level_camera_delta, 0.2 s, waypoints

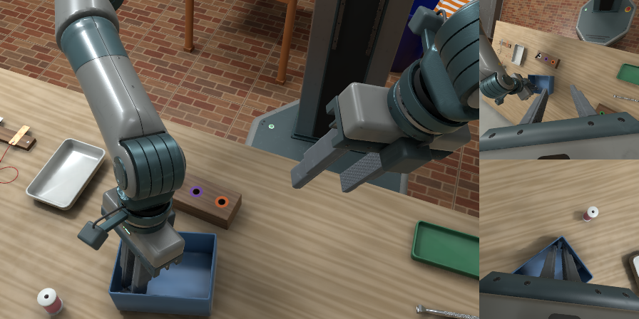R -156 735 308, -20 96 -18, -66 0 75, 14. L 107 494 343, -35 92 18, 93 33 14, 57. Camera 774, 1 80 60, 100 -1 0

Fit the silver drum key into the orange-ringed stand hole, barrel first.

R499505499500500500500 L500500500
